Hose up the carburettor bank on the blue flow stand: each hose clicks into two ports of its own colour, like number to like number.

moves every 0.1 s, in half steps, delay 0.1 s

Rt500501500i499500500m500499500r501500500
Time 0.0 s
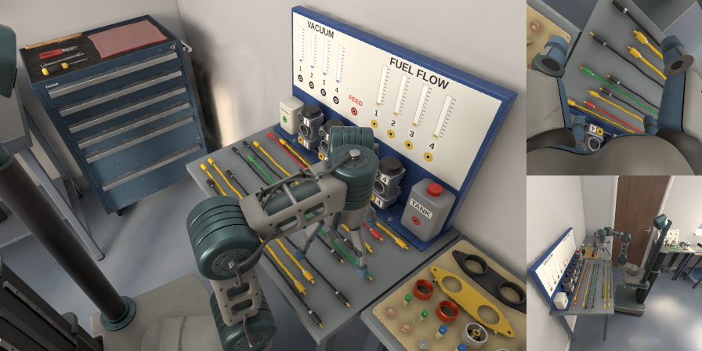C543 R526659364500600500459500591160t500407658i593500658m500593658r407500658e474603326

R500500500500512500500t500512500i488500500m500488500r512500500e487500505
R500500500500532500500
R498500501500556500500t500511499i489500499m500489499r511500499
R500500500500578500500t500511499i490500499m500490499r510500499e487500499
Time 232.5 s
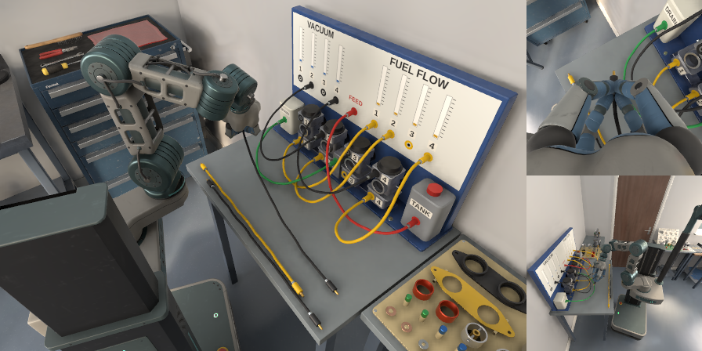C543 R473647465501583556569540439005t500491659i510500660m500515657r485500657e411575417

R532470595500560489500
R531470593503560488500
R532472595508560488500
R535474594513558486500
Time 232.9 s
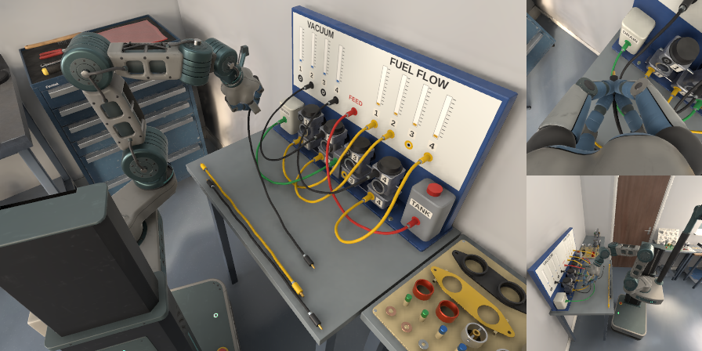C543 R480641485529581551540538416005t500491659i510500660m500515657r485500657e398575423

R541478591515556485500
R554492586519554483500
R567508580522550484500
R574520566520540485500
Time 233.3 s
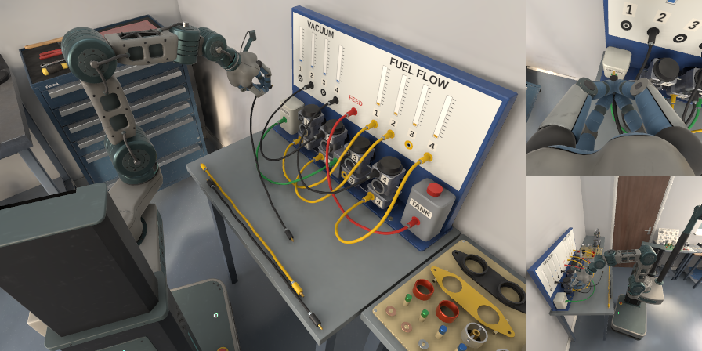C543 R489638501552572546513546412005t500491659i510500660m500515657r485500657e397575429

R573526554516530487500
R562522539509518492500
R547516530505510496500
R528508514503504497500
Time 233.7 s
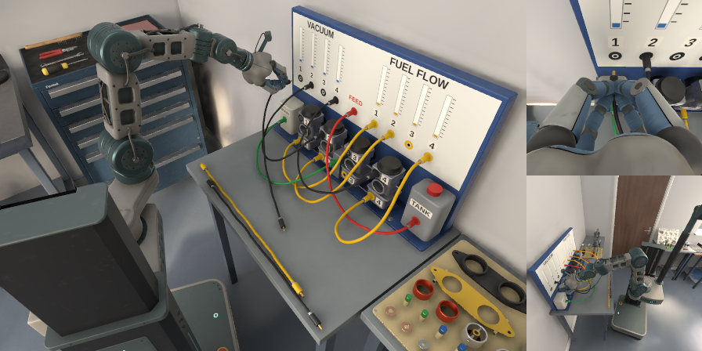C543 R503643512564565541500554416005t500491659i510500660m500515657r485500657e407577441

hold
hold
hold
hold
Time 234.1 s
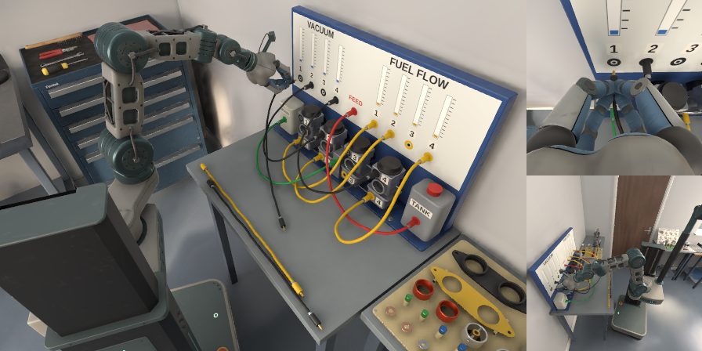C543 R505643513565564541500554416004t500491659i510500660m500515657r485500657e410578444

hold
hold
hold
hold
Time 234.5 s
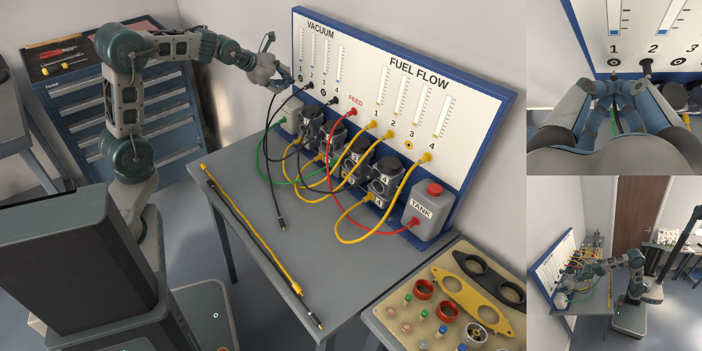C543 R505643513565564541500554416004t500491659i510500660m500515657r485500657e410578444

R511500506
R520500511
R523500512
R517500510
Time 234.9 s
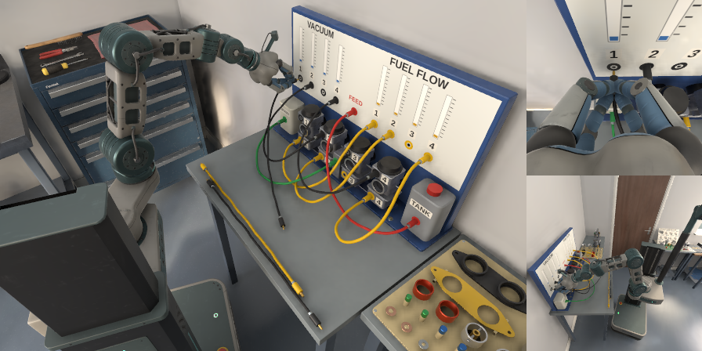C543 R508643515565564541500554416005t500491659i510500660m500515657r485500657e412579445

R515500509
R517500508r507500497
R513498505
hold
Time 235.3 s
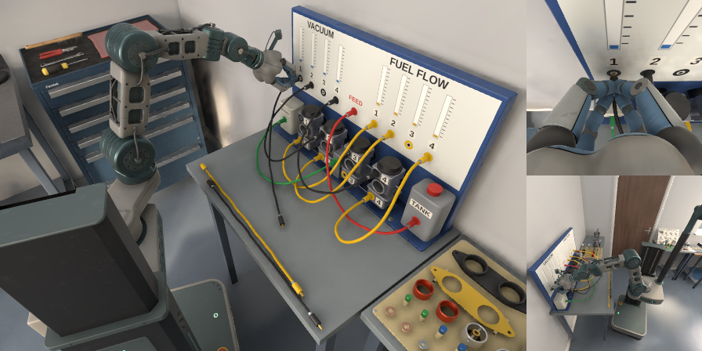C543 R510643516565564541500554416005t500491659i510500660m500515657r485500657e415580447

hold
hold
R517500508
R524500511
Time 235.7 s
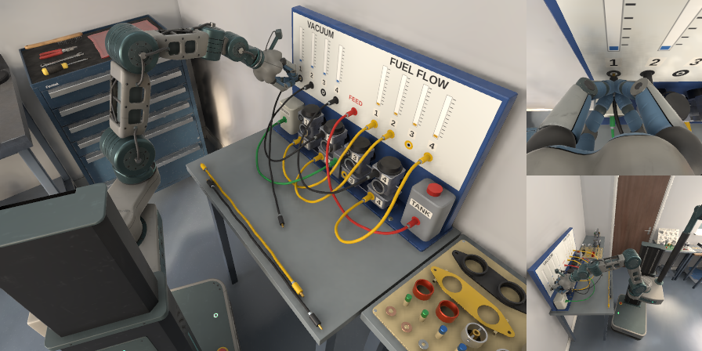C543 R510643516565564541500554416005t500491659i510500660m500515657r485500657e415580447

R528500514
R531496517
R530500515
hold
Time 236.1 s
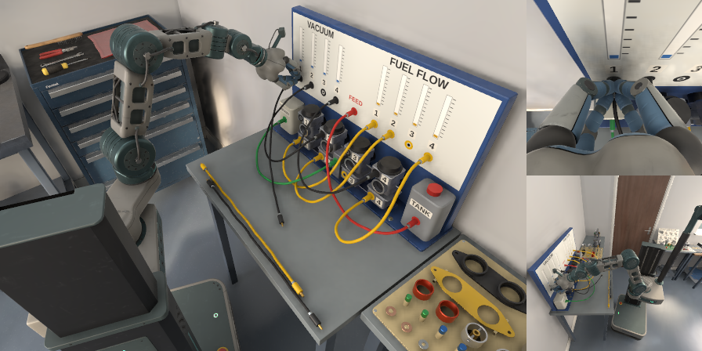C543 R513643518564565541499553415006t500491659i510500660m500516657r484500657e418581448

R521502508503500497500
hold
hold
R510500504t500503497i494500495m500496498r504500498
